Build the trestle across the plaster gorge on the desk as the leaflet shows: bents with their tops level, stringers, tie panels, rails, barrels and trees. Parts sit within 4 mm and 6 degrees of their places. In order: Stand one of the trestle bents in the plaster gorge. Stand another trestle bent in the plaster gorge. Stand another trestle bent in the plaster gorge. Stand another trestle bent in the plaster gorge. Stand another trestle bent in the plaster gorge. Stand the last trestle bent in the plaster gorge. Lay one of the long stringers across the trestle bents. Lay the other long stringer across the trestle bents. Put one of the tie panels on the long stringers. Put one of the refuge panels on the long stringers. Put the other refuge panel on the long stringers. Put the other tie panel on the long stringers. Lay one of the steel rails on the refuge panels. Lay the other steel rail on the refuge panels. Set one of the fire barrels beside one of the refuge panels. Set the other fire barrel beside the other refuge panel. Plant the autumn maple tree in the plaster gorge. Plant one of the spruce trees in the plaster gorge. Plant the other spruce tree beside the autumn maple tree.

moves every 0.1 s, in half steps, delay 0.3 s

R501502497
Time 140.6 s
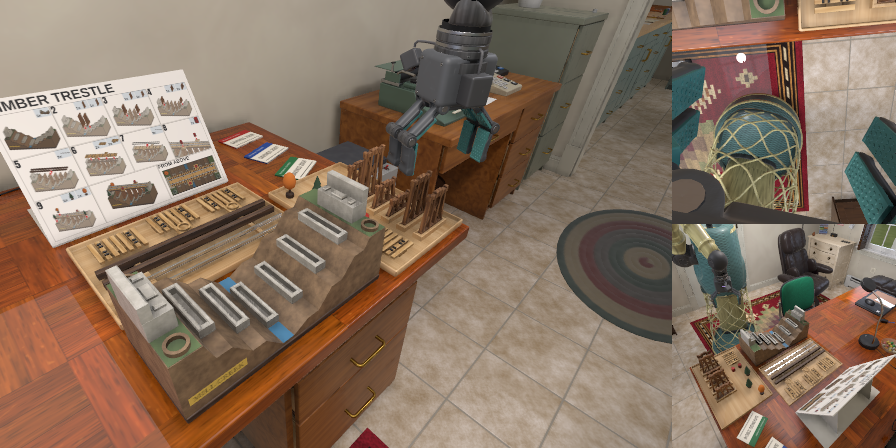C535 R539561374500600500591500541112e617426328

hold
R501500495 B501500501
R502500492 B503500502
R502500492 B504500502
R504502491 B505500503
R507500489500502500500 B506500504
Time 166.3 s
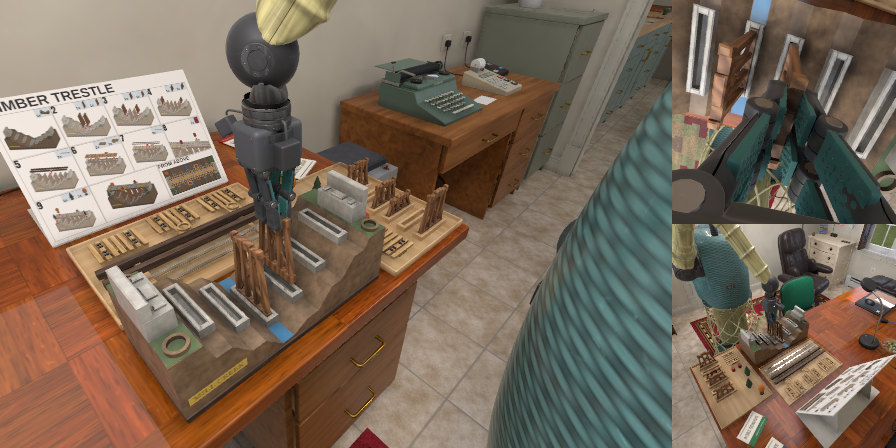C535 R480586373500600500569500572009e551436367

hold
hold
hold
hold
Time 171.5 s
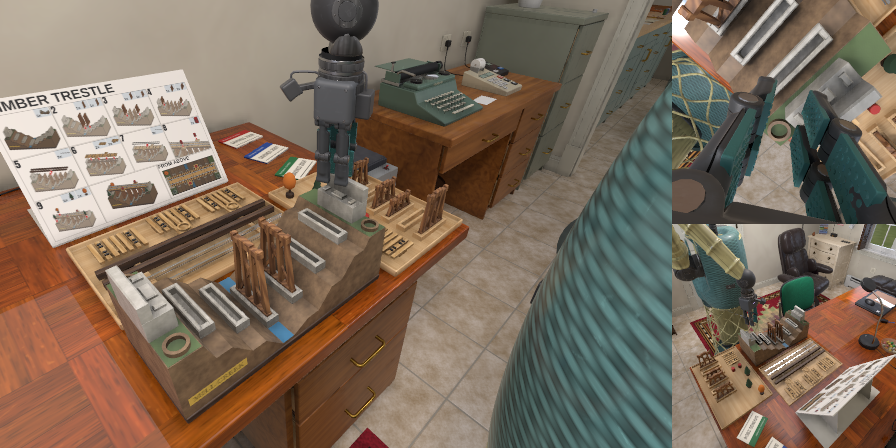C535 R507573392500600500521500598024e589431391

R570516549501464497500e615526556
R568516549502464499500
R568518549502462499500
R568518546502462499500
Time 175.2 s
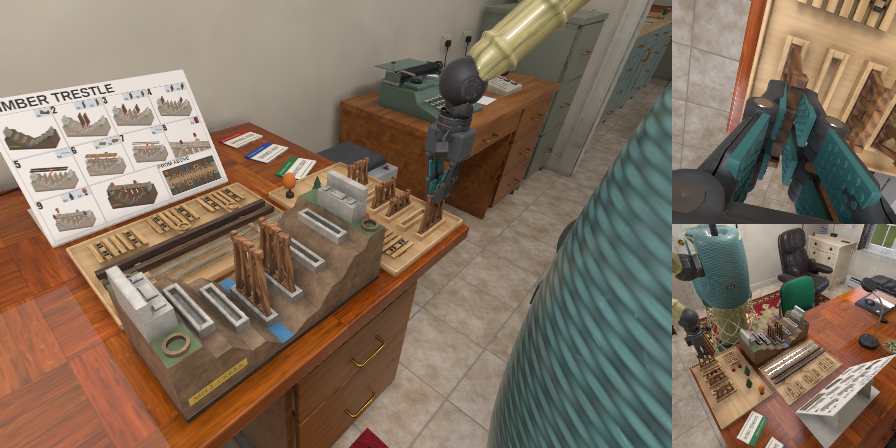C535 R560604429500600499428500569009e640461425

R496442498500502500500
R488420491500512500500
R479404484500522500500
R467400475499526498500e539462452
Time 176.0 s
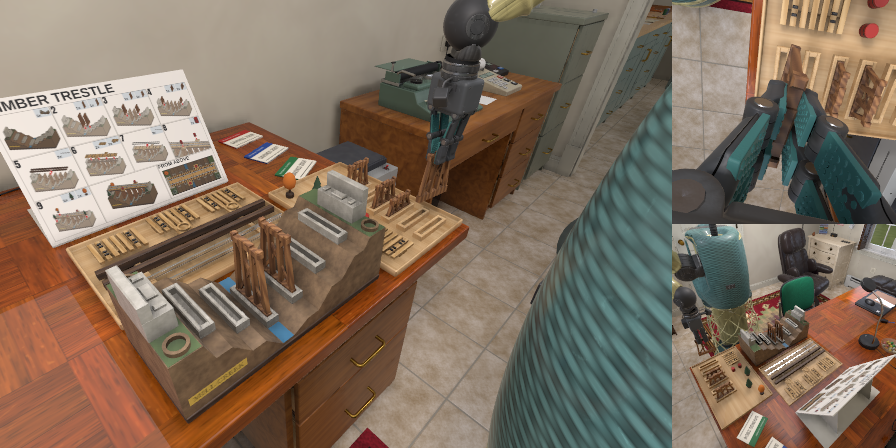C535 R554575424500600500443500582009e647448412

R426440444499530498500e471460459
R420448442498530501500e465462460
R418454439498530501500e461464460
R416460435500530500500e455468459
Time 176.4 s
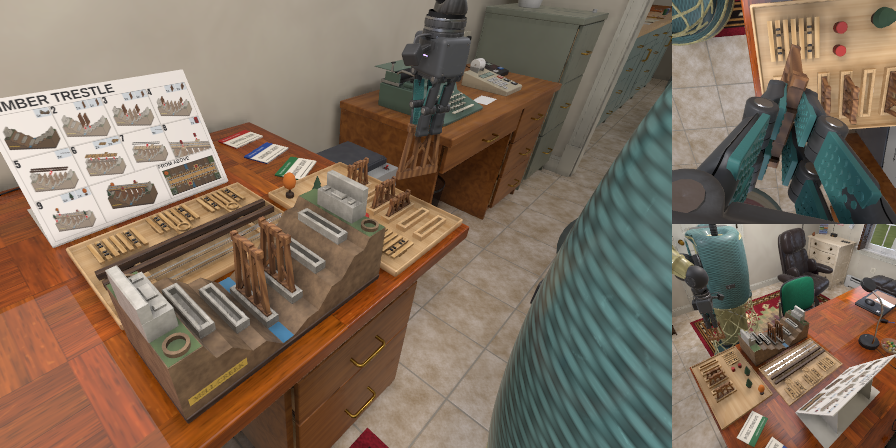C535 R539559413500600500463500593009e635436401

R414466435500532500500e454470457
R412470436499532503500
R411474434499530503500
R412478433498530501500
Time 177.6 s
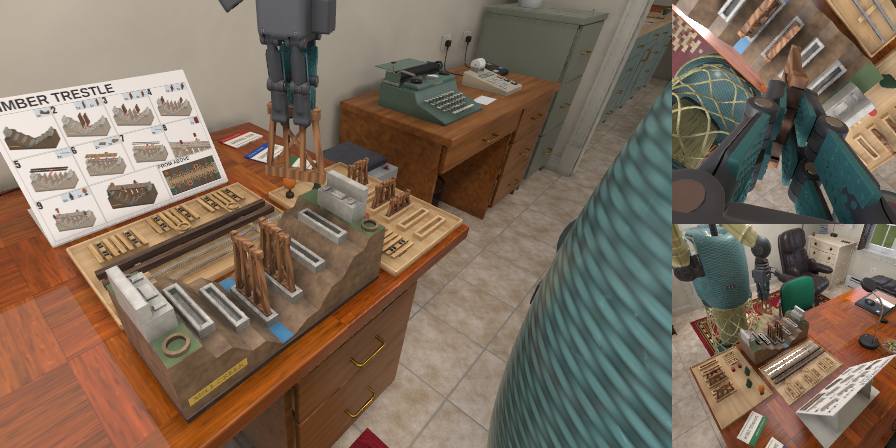C535 R484544370500600500532500595009e579421363

R438578453501532502500e441524490
R448592463501532502500e446532518
R460604475499530503500e453538539
R475602485499524503500e464542562
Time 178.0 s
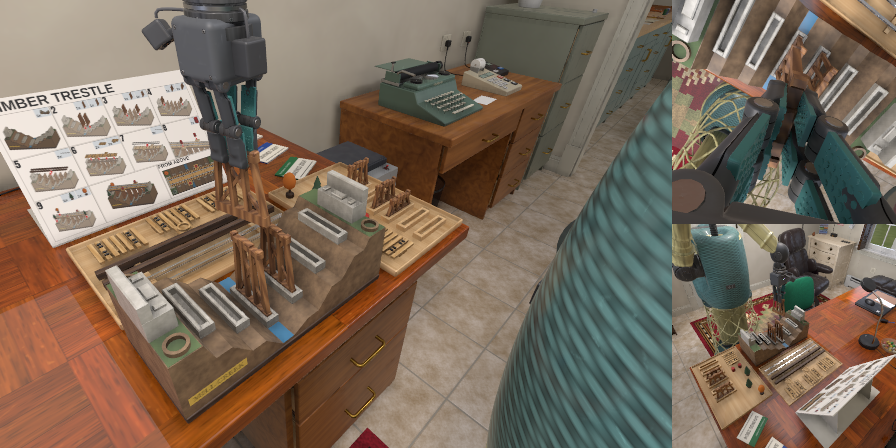C535 R468556358501600500553499585009e558427353

R485594490501520502500e475542572
R492578493e488536567
R494560497500504500500e500524556
R497536499
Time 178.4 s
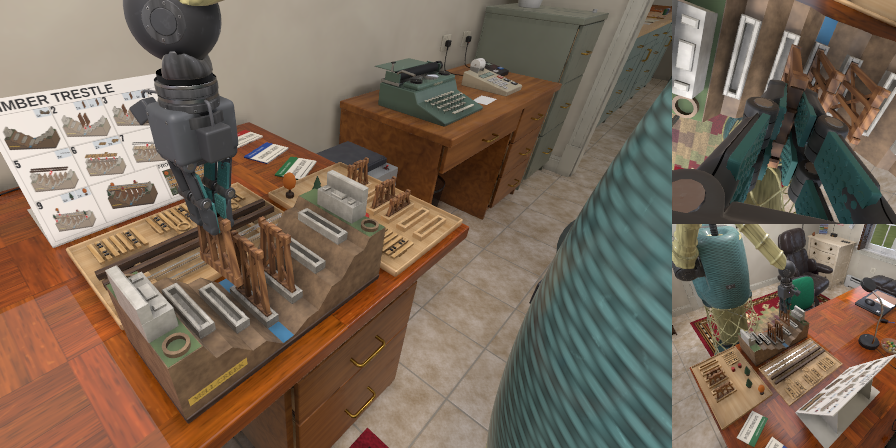C535 R462577354500600500568500573009e543438361

R498518501
R500510500
hold
hold
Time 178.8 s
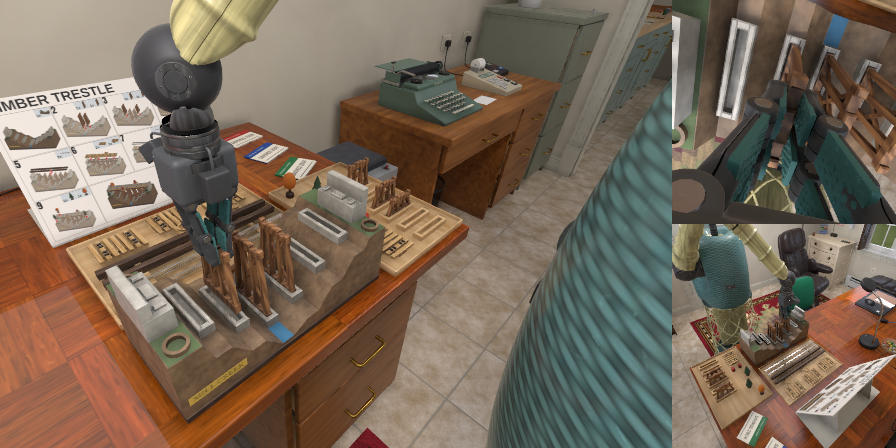C535 R461586353500600500570500572009e539444367

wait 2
R496504498
R496508498498500501500
R498512497
R499512498
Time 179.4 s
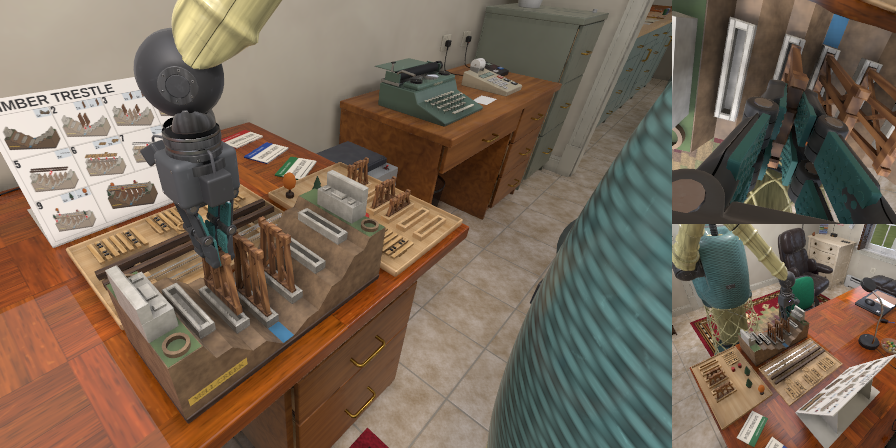C535 R461586353500600500570500572009e539444366

R497512499
R497512499
R497512499
R499512498
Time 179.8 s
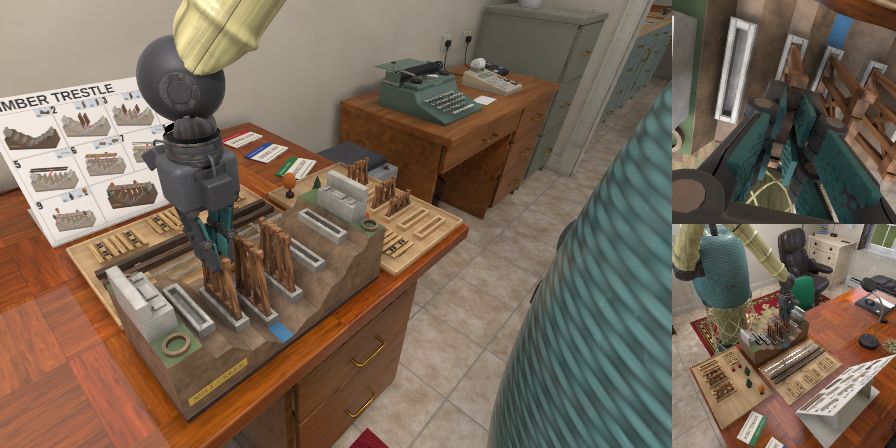C535 R461588353500600499570501572009e538445367

R499512498
R497512499
R498510501
hold
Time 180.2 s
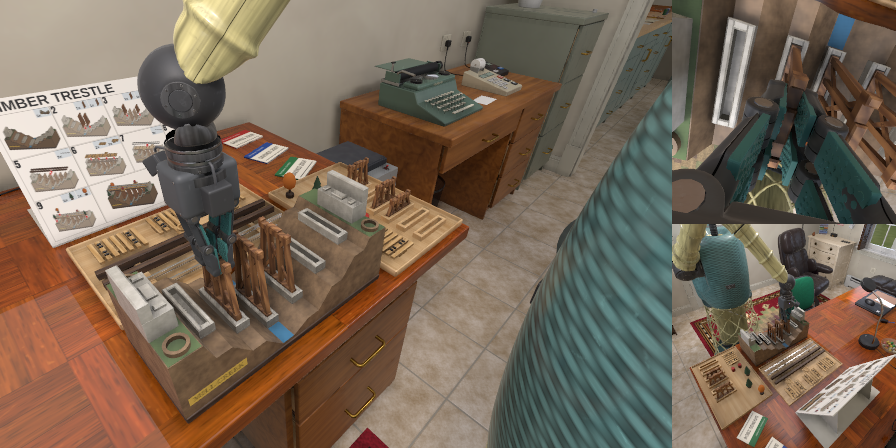C535 R461590353500600500570500572009e537446367

hold
hold
hold
hold
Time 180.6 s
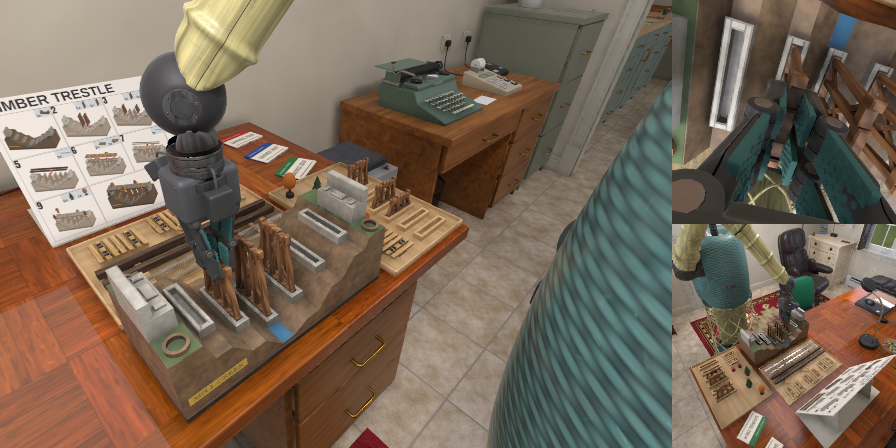C535 R461592353500600499570501572009e536446367

R499504498
hold
hold
R498504501500500500515
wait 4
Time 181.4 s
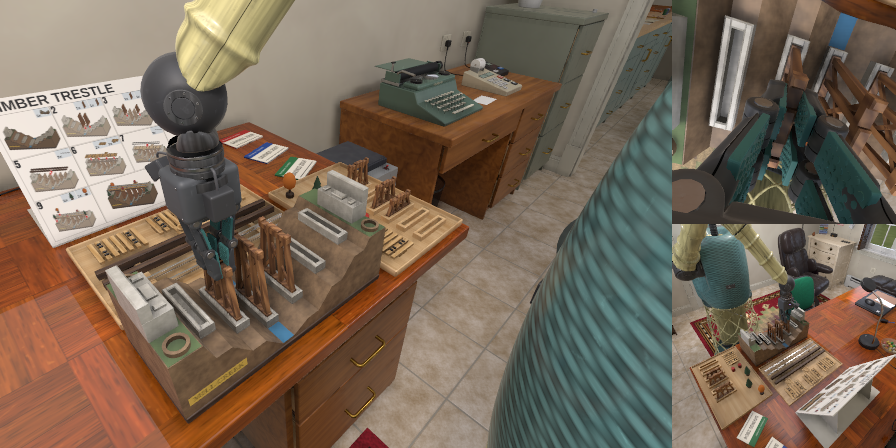C535 R461592353500600499570501572022e536447367

hold
R497496499
R497486499
R500472500
R503460505500498500500e554470526
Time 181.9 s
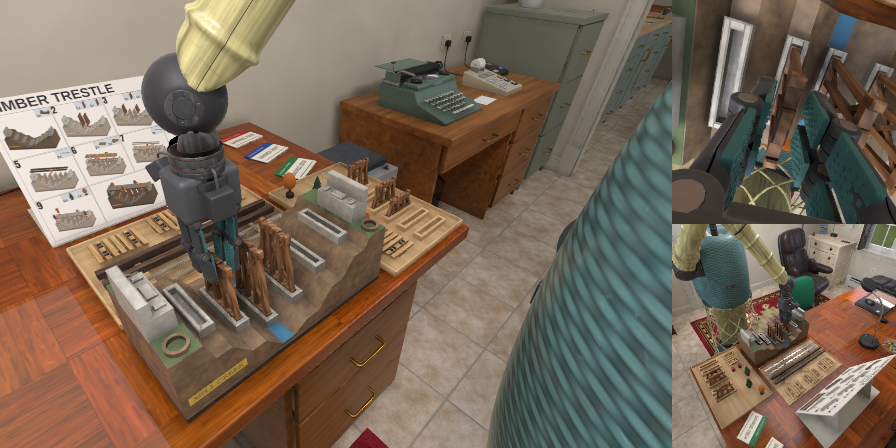C535 R461592353500600499570501572024e536446367

R513460527500488500500e568472549
R525466555500478500500e578476570
R536476578499470498500e587484586
R542484589502466499500e594492594
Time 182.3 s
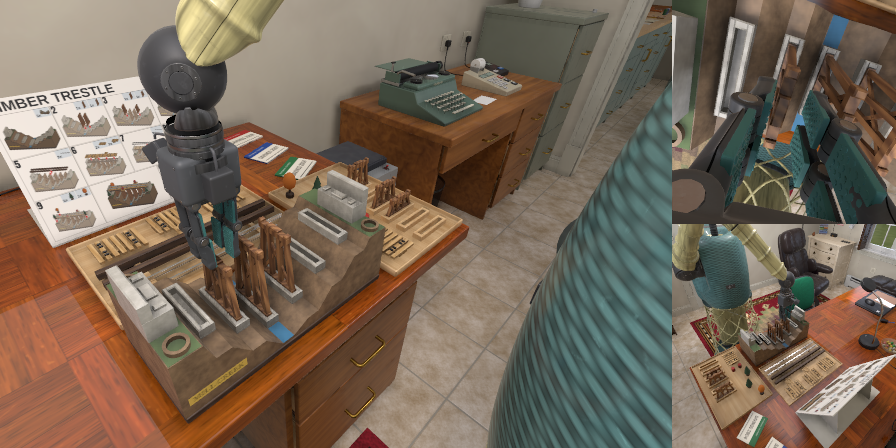C535 R462583356499600500567501575024e543443370

R545488594502466499500e596498594
R545490594502466499500e597502592
R545492594500464500500e600506588
R545494594500464500500e601512582
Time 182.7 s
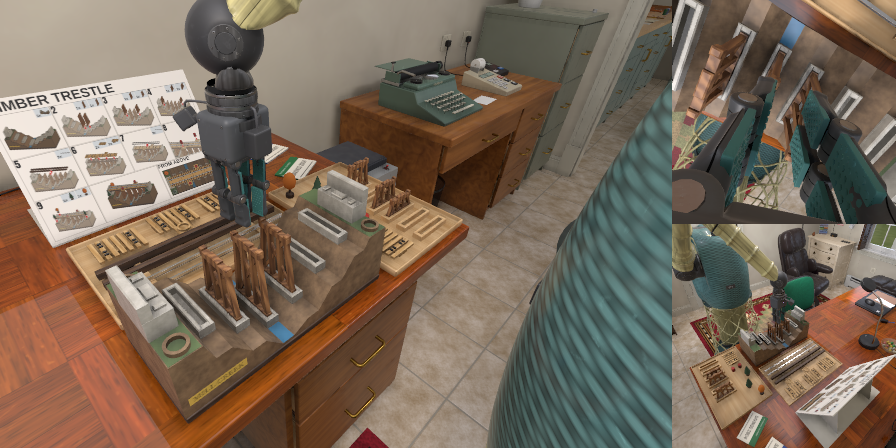C535 R472579375499600500546501589024e557443387

R545494594502466499500e602516580
R545496594502466499500e601520575
R545496594502466499500e601524571
R545498594502466499500e603528565
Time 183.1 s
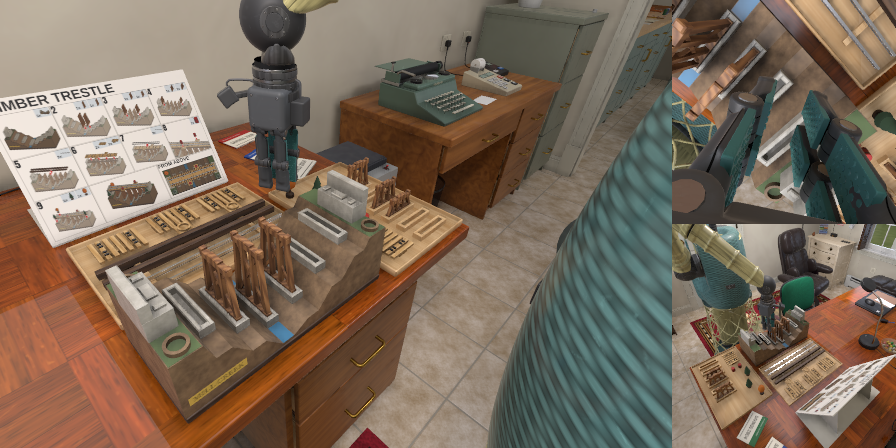C535 R482577396499600499521501598024e573447404

R545500594502466499500e600530560
R545500594502466499500e599534556
R545504594502466499500e597536552
R546508596502466499500e593540548
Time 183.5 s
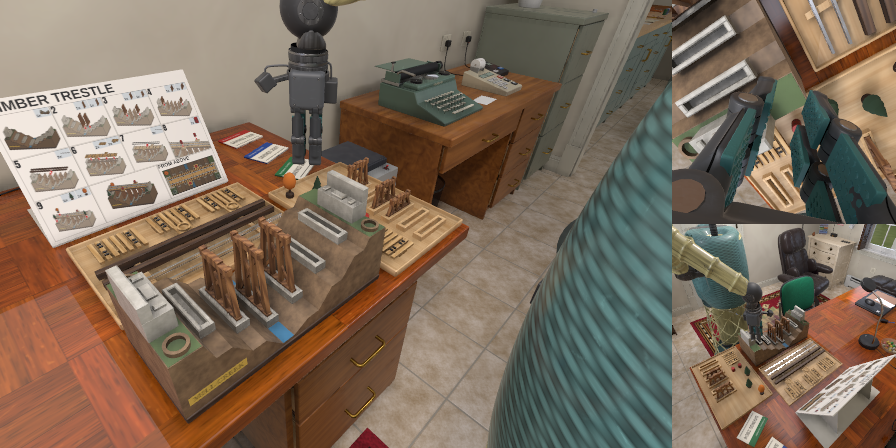C535 R491576414499600499497501600024e586452415

R545510594502464499500e590540543
R546514591502464499500e584544541
R546520591502466499500e579546537
R543528591502466499500e573548534
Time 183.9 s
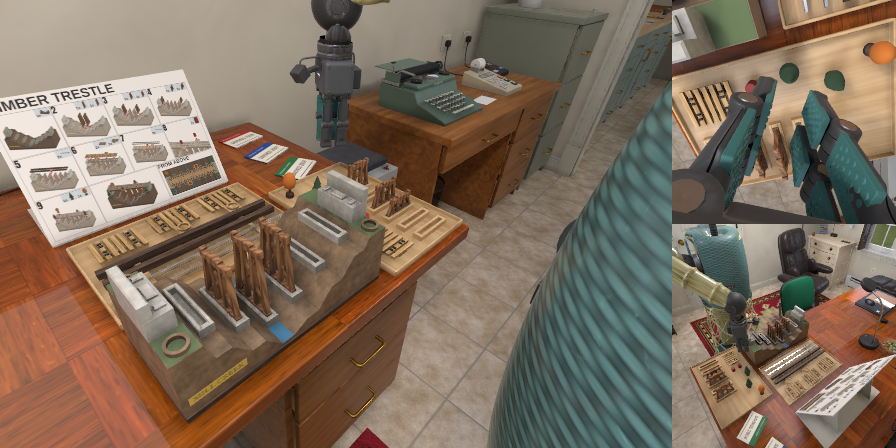C535 R503577438499600499467500594024e605462428

R542542584502466499500e564554535
R536552578502466499500
R529564562500468500500
R520568542500474500500
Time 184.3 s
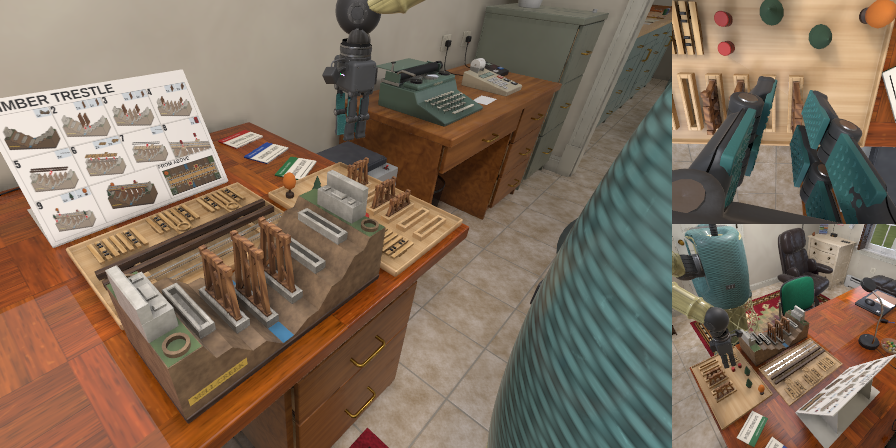C535 R513583458500600499443500582024e616473436

R511560523503484501500
R502548508503492501500e519528512
R500532500e519522510
R498516501
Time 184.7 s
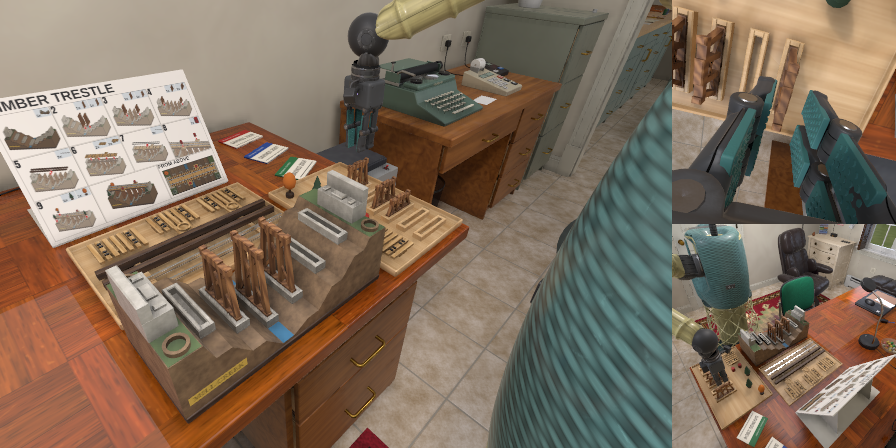C535 R519597469500600499428500570024e618482441

R499506498
hold
hold
hold
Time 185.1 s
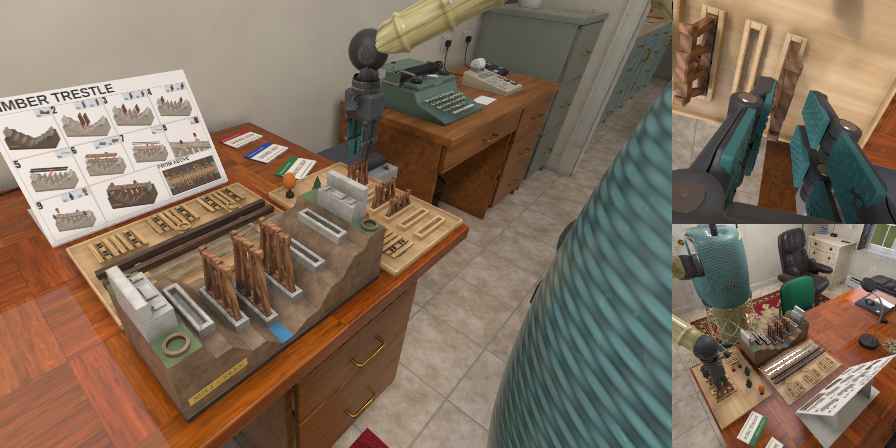C535 R519601469499600500427500569024e617485442

hold
R499514498
R496526498
R497534499499502498500
R497534499
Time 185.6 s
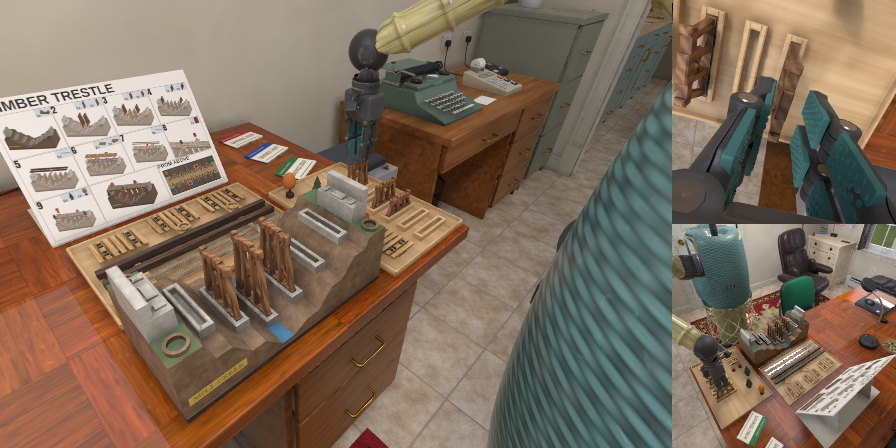C535 R519602469499600500427500569024e617485442

R499524498
R499516498
hold
hold
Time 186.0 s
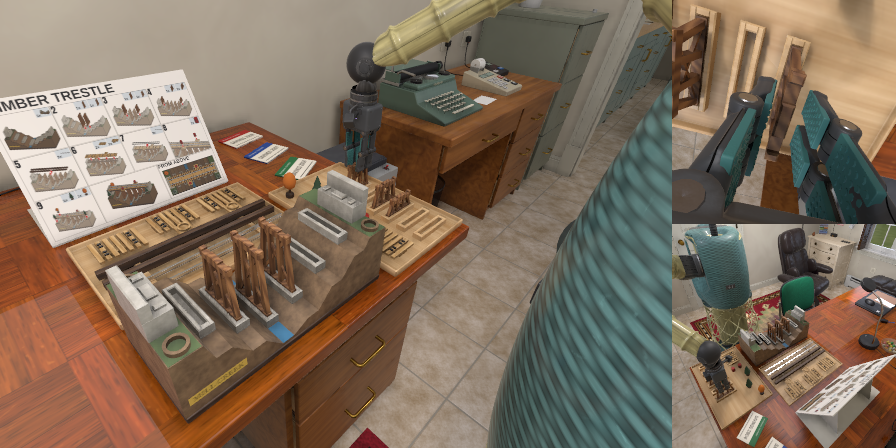C535 R518608469500600499428501569024e615487443

R499500498500500500482
hold
hold
hold
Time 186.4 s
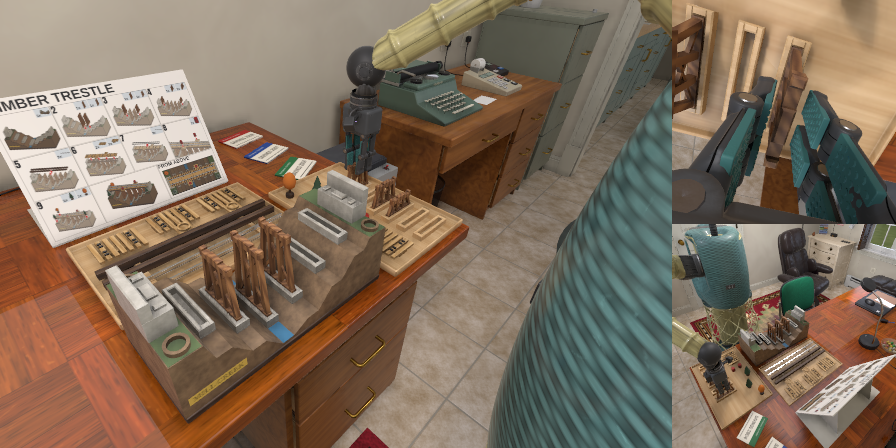C535 R519609469500600499428501569022e614488443

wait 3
R497496499
R499484498e532498500
R498464497503502501500e536488495
R496444493503506501500e538476490
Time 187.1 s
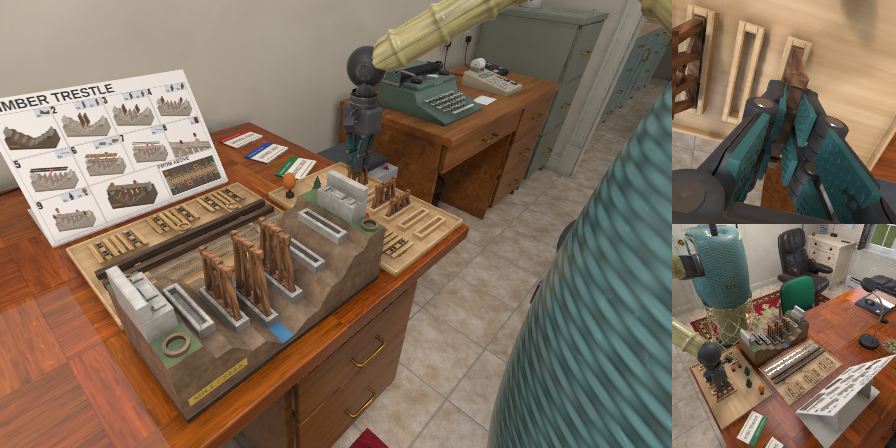C535 R519609469500600499428501569009e614488443

R492424482500518500500
R487414466499530498500
R483416450499536498500
R478422439500538500500e520446470
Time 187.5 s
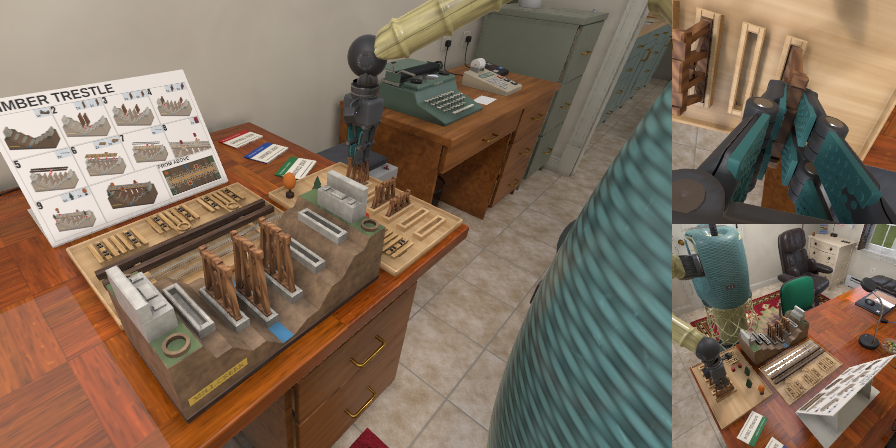C535 R518599468499600500431499572009e617482440

R475430429500538500500e517448469
R472438424499538498500e508446465
R471444418499536498500e504446463
R469448414500536500500e503446461
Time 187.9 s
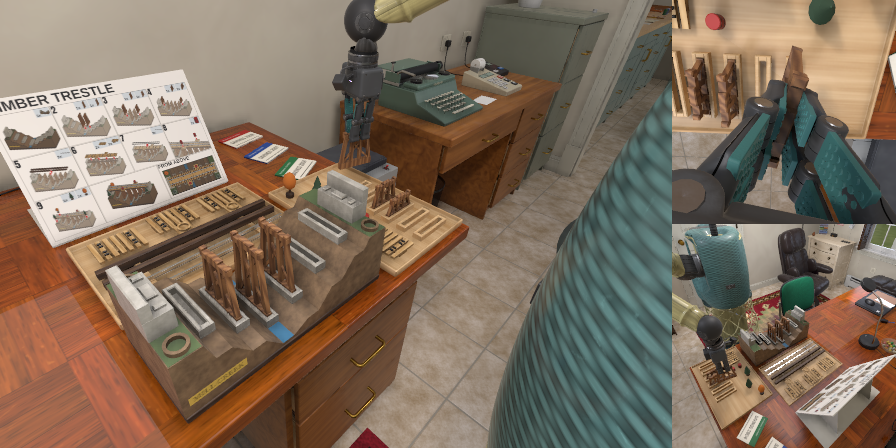C535 R514581456500600500453499588009e616468433

R469452414500538500500e499448459
R469456411497538499500
R468460410497538499500
R467462411500538500500
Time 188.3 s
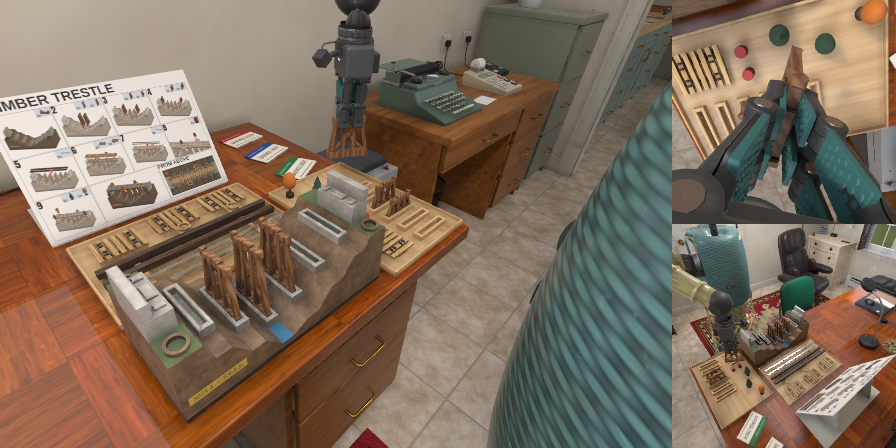C535 R508569438500600501480499598009e610455423

R465464407500536500500e492452451
R466470406498536501500e493456453
R466482406498538501500e487458450
R465494404500538500500e481462447
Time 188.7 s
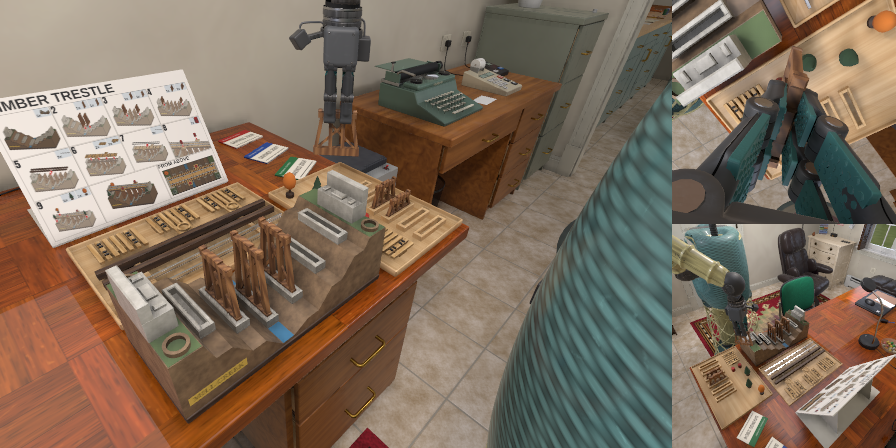C535 R503561421500600500506499600009e604446413

R465516404499536498500
R468538412497536499500
R474564432498538501500
R482582448498538501500
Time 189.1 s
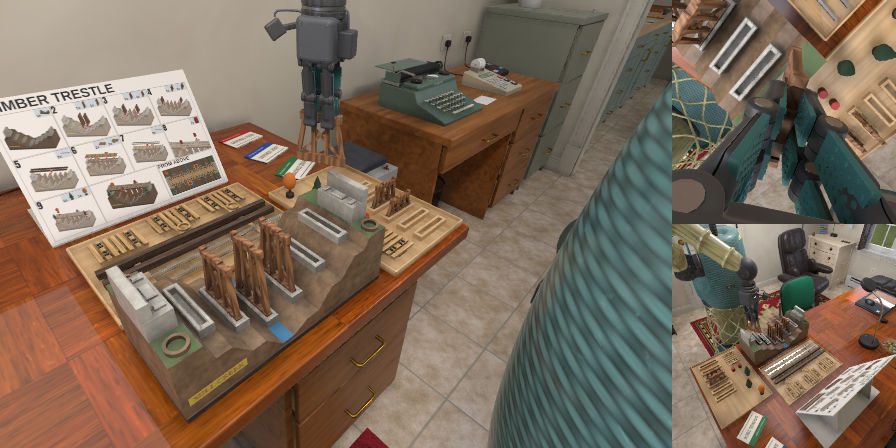C535 R494556398500600501537499593009e590435396

R487590466500534500500e455506482
R490588483501528502500
R496574493499516503500
R500556496
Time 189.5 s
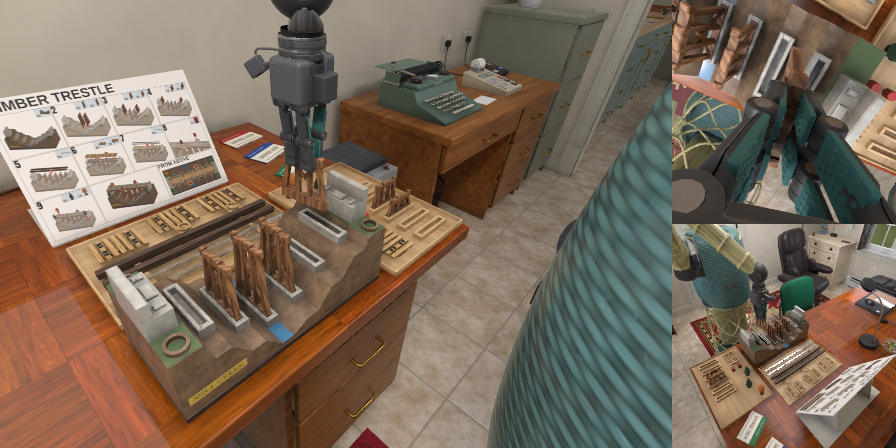C535 R490571384501600500562500578009e572434386

R499534498500500500500
R498518501
R498508501
hold
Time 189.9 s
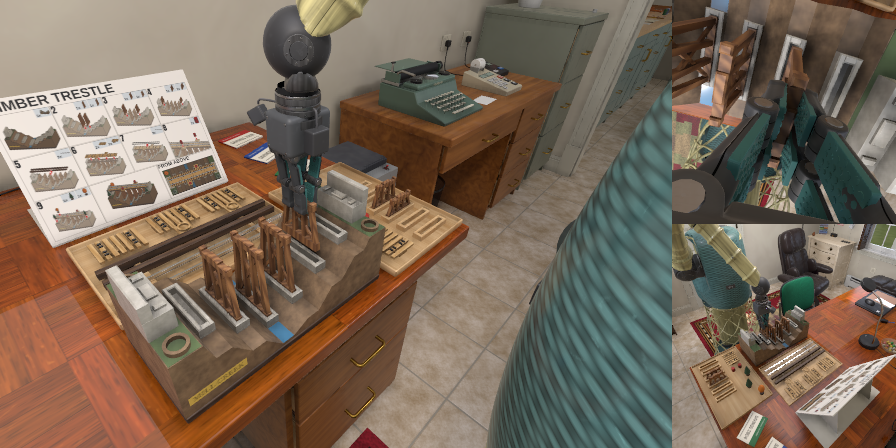C535 R489584382500600500570500572009e564437385

hold
hold
hold
R499504498
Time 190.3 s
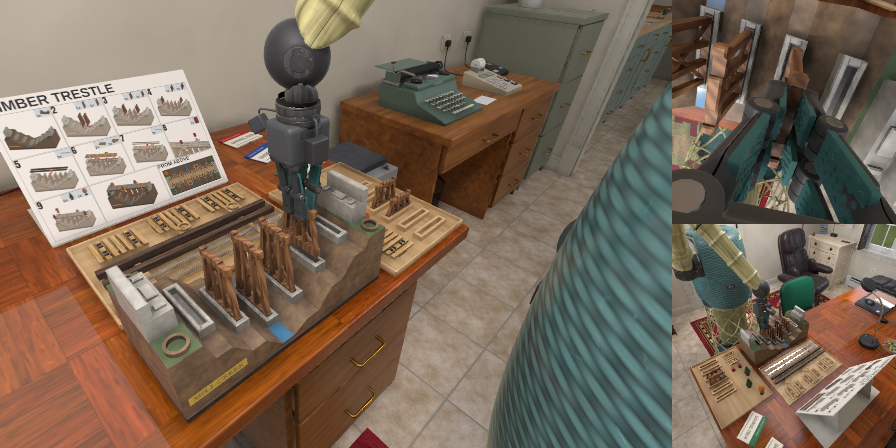C535 R489586382500600500570500572009e562438385

R498508497
R498510497
R496512498
R497512499
R497512499
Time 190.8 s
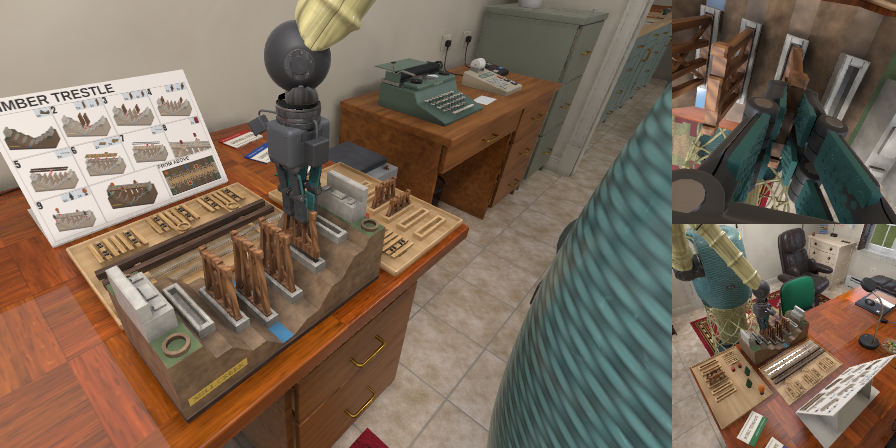C535 R489588382500600500570500572009e561439385

R499512498
R499512498
R500512500
R498512501
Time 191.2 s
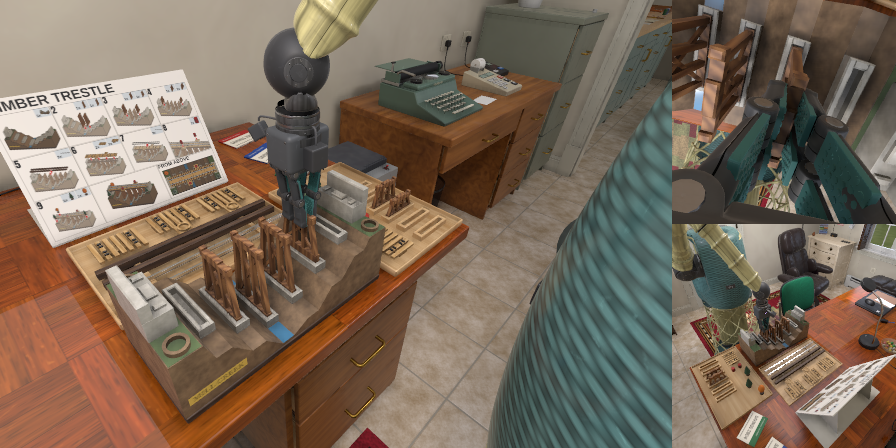C535 R489590382500600500570500572009e559439384

hold
R499504498
hold
hold
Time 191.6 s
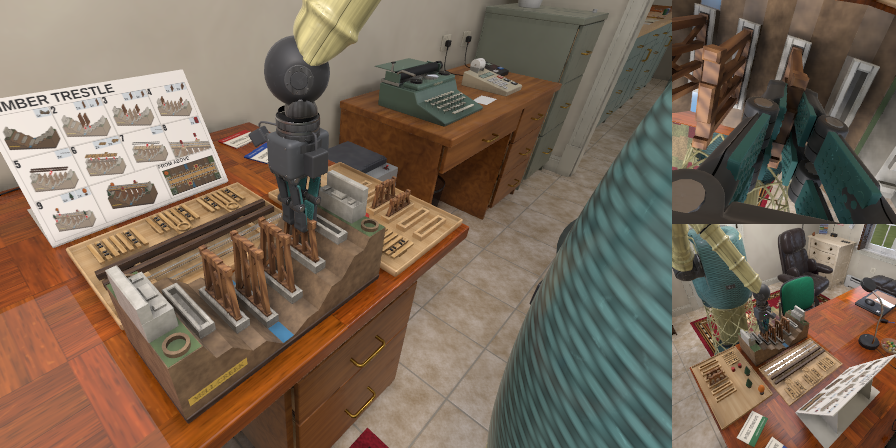C535 R489592382500600500570500572009e558440385

hold
R497502499500500500515
hold
hold
hold
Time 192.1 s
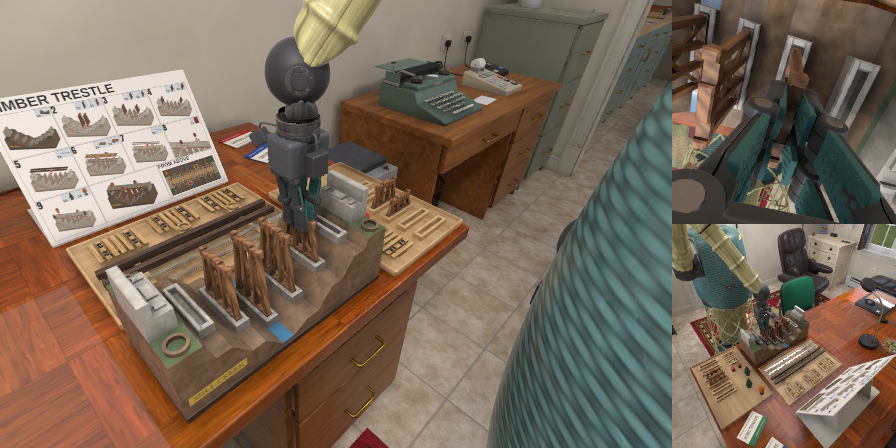C535 R489592382500600500570500572009e558440384

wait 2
R500496500
R500488500
R499474498e552482518
R501460502500496500500
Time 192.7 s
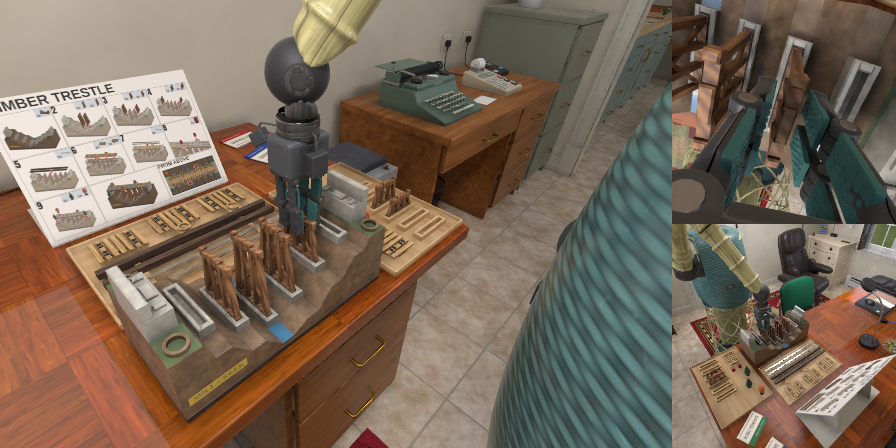C535 R489592382500600500570500572024e559440384

R511450519500484500500
R523448540500472500500
R538460561500462500500
R550474578500456500500e624512586
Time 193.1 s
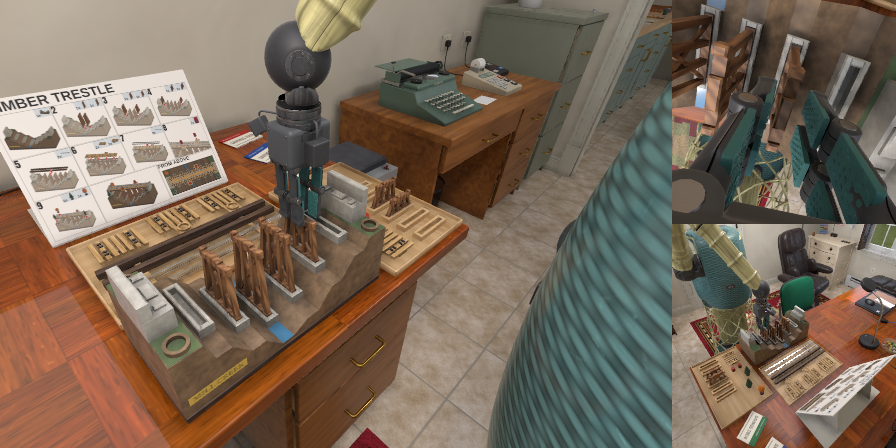C535 R490584383500600500567500574024e567437387

R554488584499452498500e626524589
R555496586501452497500e622532582
R554502584502452499500e619536574
R554504584502452499500e618538568
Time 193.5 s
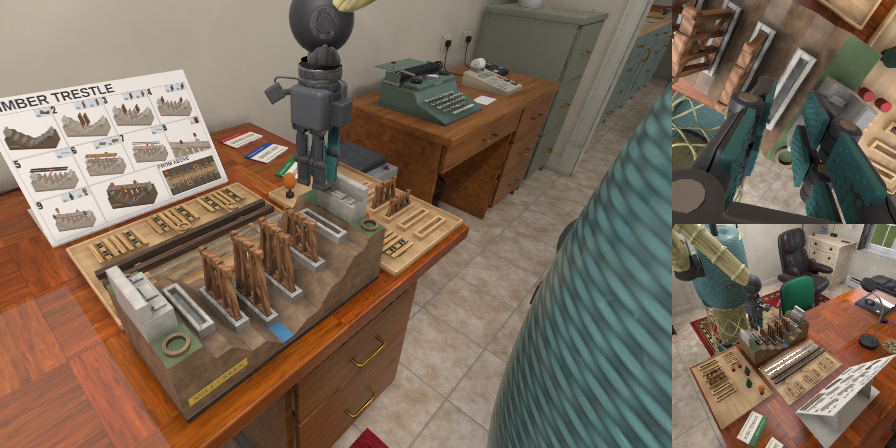C535 R499576397499600500542501591024e587440402

R556508585502452499500e615544563
R555512586502454499500e614548557
R554516584502454499500
R554522582502452499500
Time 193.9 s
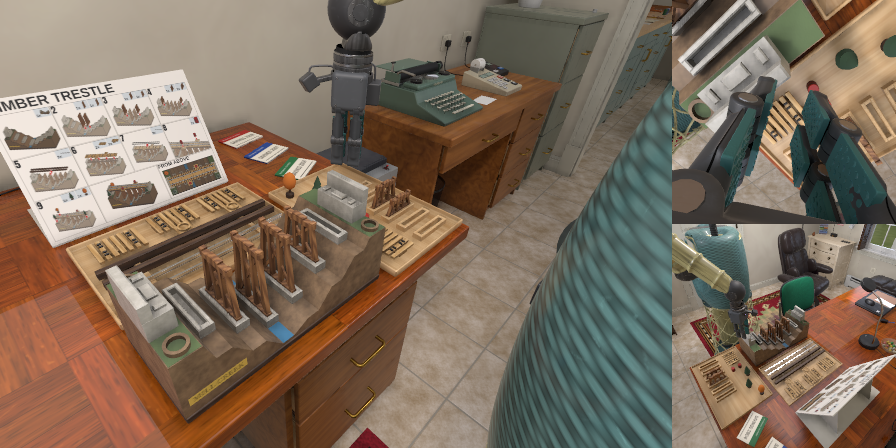C535 R511576416500600499506501600024e607448417

R553530580502452499500
R550540578500452500500e587564542
R544556572501454497500e576570544
R538568561502454499500
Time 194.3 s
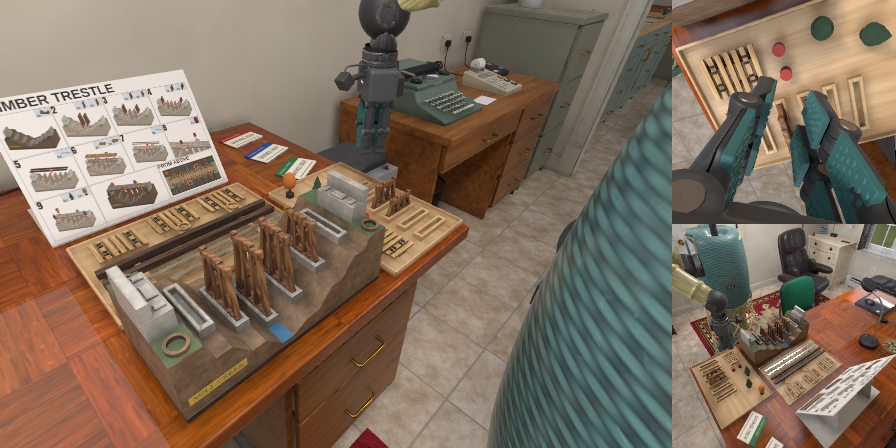C535 R524579435499600500470500595024e623459426

R527574542502458499500
R517574525502464499500
R505562513503478501500
R500548504501492502500e520530514
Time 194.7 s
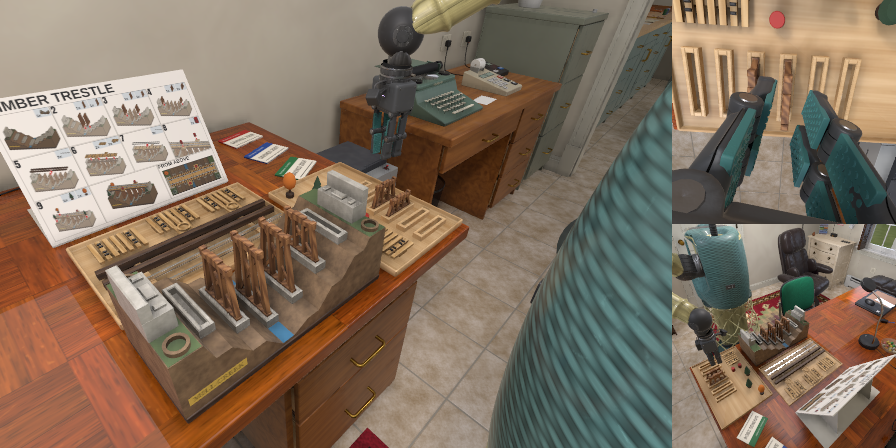C535 R533592450500600499438501579024e631473435

R500528500e521522509
R500516500e523512503
R499506498502500499500e523506500
hold
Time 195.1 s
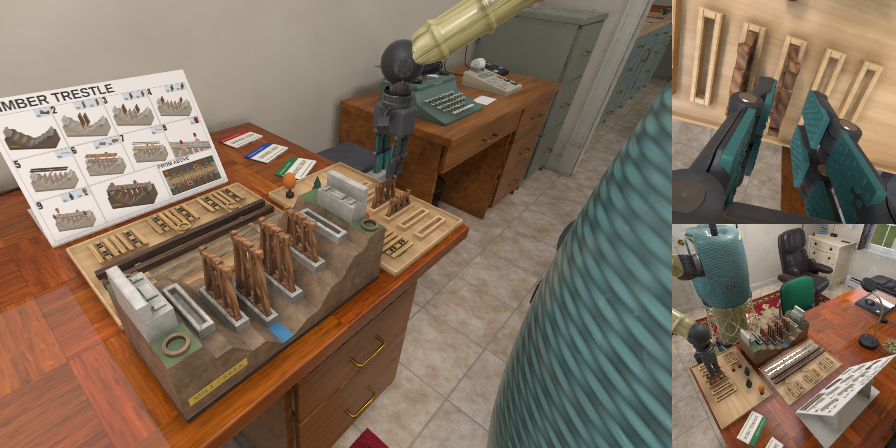C535 R535605453500600499428500569024e630479438

hold
hold
hold
R497512499
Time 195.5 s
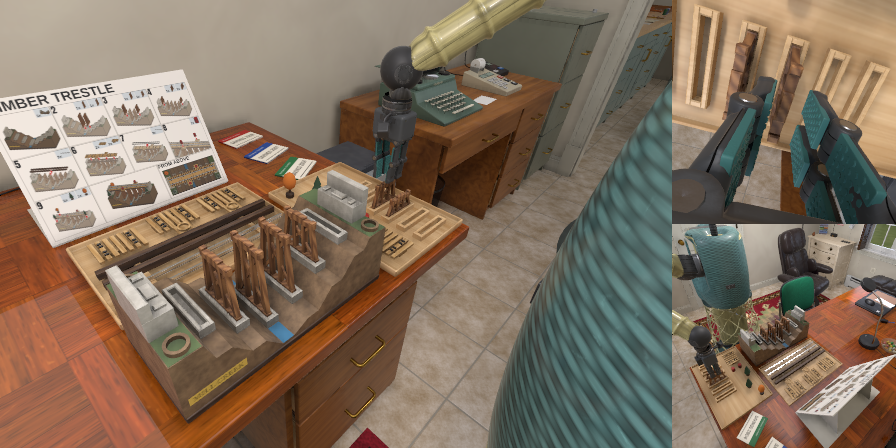C535 R535606453500600500428500569024e629479438

R499524498
R499532498
R499534498
R497526499
R497516499
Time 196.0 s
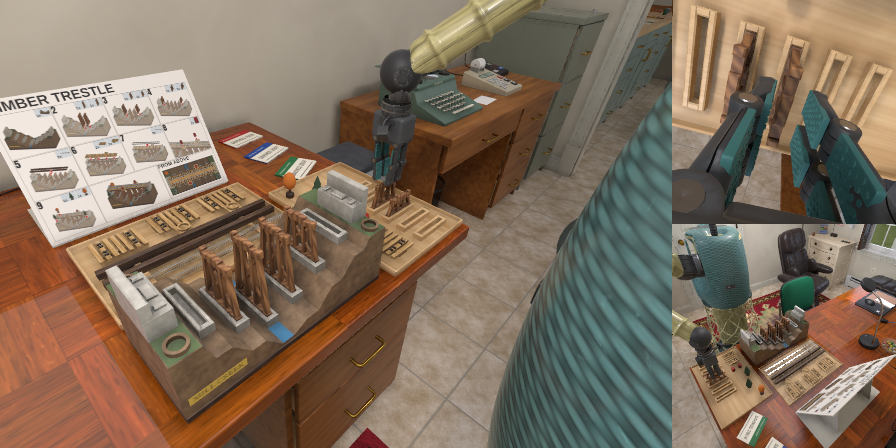C535 R535609453500600500428500569024e627480439

R499508498
hold
hold
R499500498500500500482
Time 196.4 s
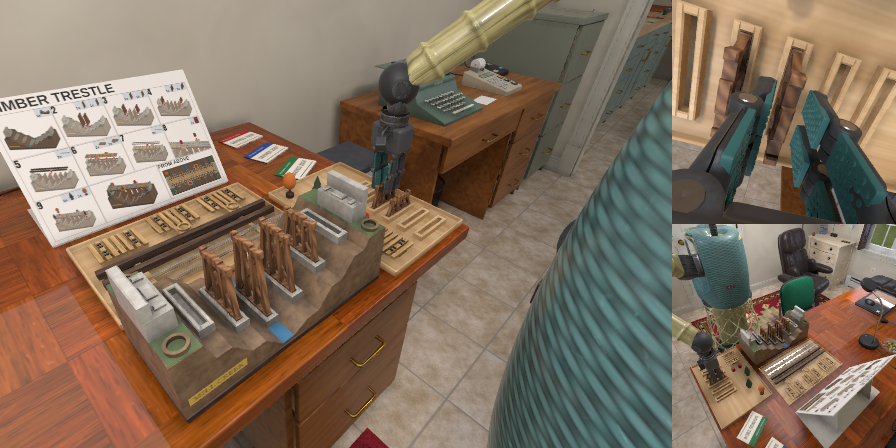C535 R535613453500600500428500569024e626482440

hold
hold
hold
hold
